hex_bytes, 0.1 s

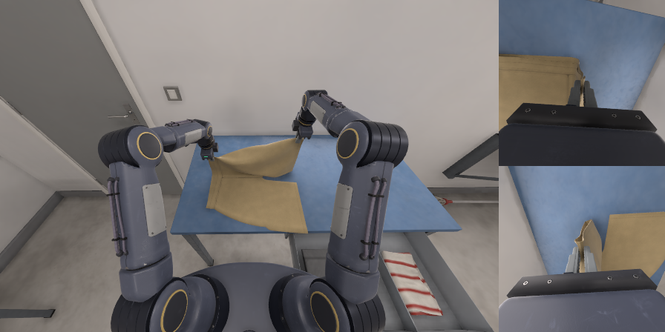R 226 499 607, 0 97 24, 1 24 -97, 9. L -190 607 591, 0 97 24, -1 -24 97, 6. Base. Camera 959, 0 75 66, 100 0 0

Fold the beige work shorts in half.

7FF8877FE8178007FFF317FF7A87FA7EC800801F1D800800800
